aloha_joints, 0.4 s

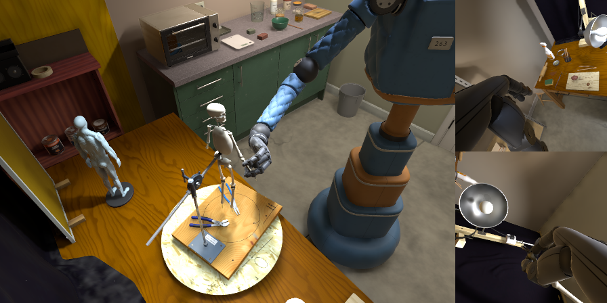R joints 11 43 2 42 8 48 -31, 517 -686 1177, 77 -64 -1, 57 68 46, 0, tips 28 51 118, 25 62 122, 6 34 89, -14 67 121. L joints 100 15 -78 110 67 -102 90, 432 -6 1433, 0 0 -100, -100 0 0, 96, tips 17 13 122, 29 -106 123, 6 -107 125, -18 -107 121. Torso joints 662. Camera 1081 -655 1812, -71 -10 -70, -8 99 -6
[1.750, 0.255, -1.365, 1.917, 1.163, -1.788, 1.570, 1.00, 0.017, 0.013, 0.122, 0.029, -0.106, 0.123, 0.006, -0.107, 0.125, -0.018, -0.107, 0.121, 0.191, 0.751, 0.031, 0.739, 0.142, 0.831, -0.543, 0.00, 0.028, 0.051, 0.118, 0.025, 0.062, 0.122, 0.006, 0.034, 0.089, -0.014, 0.067, 0.121, 0.662]

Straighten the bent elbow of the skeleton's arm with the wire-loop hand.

[1.750, 0.252, -1.365, 1.915, 1.163, -1.789, 1.570, 1.00, 0.017, 0.013, 0.122, 0.029, -0.106, 0.123, 0.006, -0.107, 0.125, -0.018, -0.107, 0.121, 0.200, 0.757, 0.024, 0.713, 0.132, 0.837, -0.549, 0.00, 0.027, 0.057, 0.116, 0.024, 0.049, 0.117, 0.006, 0.035, 0.090, -0.014, 0.067, 0.121, 0.662]
